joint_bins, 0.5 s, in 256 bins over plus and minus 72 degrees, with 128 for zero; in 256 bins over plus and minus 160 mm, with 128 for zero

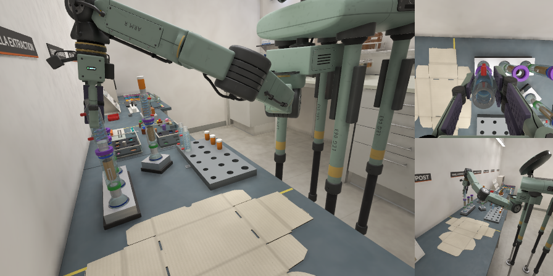R joints -39 109 68 74 84 106 -41, 820 -4 1078, 21 0 -98, 3 -100 0, 33. Torso joints 608. Base. Camera 758 586 1200, -34 -87 -36, -91 40 -8

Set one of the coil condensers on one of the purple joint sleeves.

127 126 129 131 129 127 127 62 128 128 128 128
